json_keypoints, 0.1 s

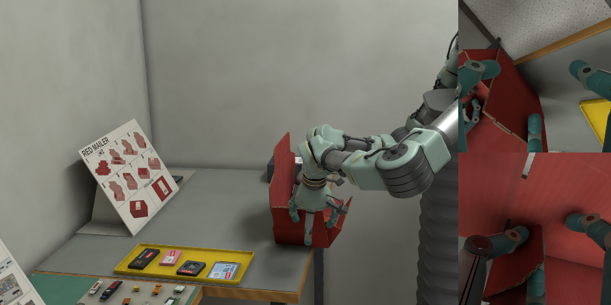R 531 -117 806, 23 8 -97, 20 97 13, 28, tips 0 -16 148, 41 23 147, 3 1 138. L 481 166 879, 9 -34 -94, 7 94 -33, 84, tips 0 50 147, 43 -25 146, -44 -25 147. Base. Camera 335 1650 1520, 22 -93 -28, -97 -22 -5
{"right": {"points": [503.4, -126.5, 922.4, 526.4, -140.0, 803.0, 535.8, -93.5, 809.1], "thumb": [0.0, -16.4, 148.1], "index": [40.6, 23.0, 146.9], "middle": [2.6, 0.9, 138.1]}, "left": {"points": [470.1, 206.7, 991.6, 485.0, 215.0, 861.9, 477.3, 117.2, 896.5], "thumb": [0.0, 50.2, 146.8], "index": [43.1, -24.9, 146.5], "middle": [-43.6, -24.8, 146.8]}, "base": [0.0, 0.0, 0.000]}

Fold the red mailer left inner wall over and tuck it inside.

{"right": {"points": [501.7, -124.0, 912.4, 525.6, -143.1, 792.8, 536.8, -86.8, 800.0], "thumb": [0.0, 5.1, 137.4], "index": [45.4, 26.8, 148.8], "middle": [11.6, -19.8, 121.4]}, "left": {"points": [408.9, 197.7, 973.3, 444.8, 205.8, 847.6, 437.2, 107.5, 882.8], "thumb": [0.0, 50.9, 146.9], "index": [43.4, -25.1, 146.5], "middle": [-43.7, -25.4, 146.8]}, "base": [0.1, 0.0, 0.000]}
